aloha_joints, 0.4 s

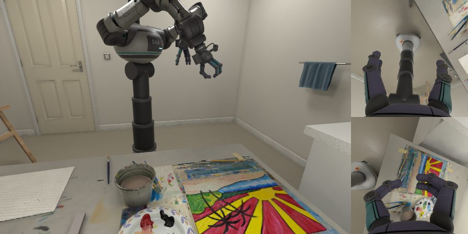R joints 125 -13 -14 80 63 -36 -24, 475 -130 326, 40 26 -88, 88 -38 28, 20, tips 0 -16 84, 8 15 84, -8 15 84. L joints 121 10 69 105 118 69 -6, 276 -4 369, 0 0 -100, 0 -100 0, 83, tips 0 50 96, 8 -49 97, -8 -49 97. Torso joints 450. Camera 693 -696 388, -52 79 -33, 83 55 1
[2.117, 0.179, 1.196, 1.835, 2.054, 1.212, -0.108, 1.00, 0.000, 0.050, 0.096, 0.008, -0.049, 0.097, -0.008, -0.049, 0.097, 2.177, -0.220, -0.251, 1.389, 1.105, -0.624, -0.420, 0.24, 0.000, -0.016, 0.084, 0.008, 0.015, 0.084, -0.008, 0.015, 0.084, 0.450]

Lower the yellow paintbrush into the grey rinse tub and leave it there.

[2.116, 0.179, 1.195, 1.836, 2.052, 1.210, -0.107, 1.00, 0.000, 0.050, 0.096, 0.008, -0.049, 0.097, -0.008, -0.049, 0.097, 1.943, -0.280, -0.321, 1.004, 0.972, -0.558, 0.316, 0.24, 0.000, -0.016, 0.084, 0.008, 0.016, 0.085, -0.008, 0.016, 0.085, 0.451]
